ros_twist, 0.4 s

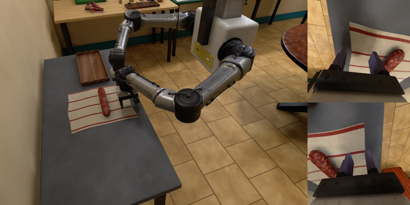R 553 -49 45, 0 0 -100, -100 -1 0, 32. L 552 121 47, 0 0 -100, 100 2 0, 60. Camera 671 868 738, -24 -70 -68, -95 32 1

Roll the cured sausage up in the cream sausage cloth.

right_twist: {linear: {x: 0.002, y: 0.001, z: -0.013}, angular: {x: 0.00, y: 0.00, z: 0.00}}
right_gripper: {position: 0.032}
left_twist: {linear: {x: -0.002, y: 0.001, z: -0.015}, angular: {x: 0.00, y: 0.00, z: 0.00}}
left_gripper: {position: 0.060}
